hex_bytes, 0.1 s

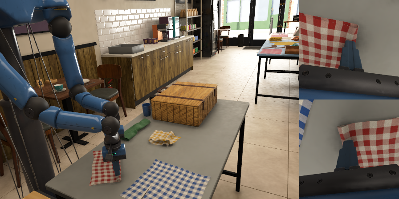R -190 630 832, 0 100 0, -99 0 -14, 0. L -215 630 1012, 0 100 -1, 99 0 14, 0. Base. Camera 1451, -3 34 94, 100 7 0

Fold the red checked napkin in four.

8038127997FF7E483AD727FD8067AB7FF7E2839D72800800800
